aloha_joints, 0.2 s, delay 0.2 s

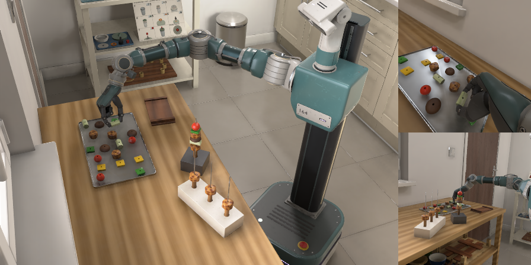R joints 107 85 -110 63 120 -56 -12, 509 -593 801, 5 35 -94, 97 -22 -3, 18, tips 15 24 124, 15 70 125, 6 43 68, -9 40 61, -21 39 55. Torso joints 494. Base. Camera 1335 469 1820, -61 -48 -63, -63 77 2
[1.861, 1.490, -1.928, 1.093, 2.094, -0.973, -0.216, 0.19, 0.015, 0.024, 0.124, 0.015, 0.070, 0.125, 0.006, 0.043, 0.068, -0.009, 0.040, 0.061, -0.021, 0.039, 0.055, 0.494, 0.000, 0.000, 0.000]

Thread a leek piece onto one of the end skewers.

[1.974, 1.526, -1.835, 1.407, 1.697, -1.092, 0.379, 0.03, 0.016, 0.030, 0.123, 0.015, 0.064, 0.124, 0.006, 0.044, 0.066, -0.010, 0.041, 0.058, -0.021, 0.040, 0.054, 0.494, 0.000, 0.000, 0.000]
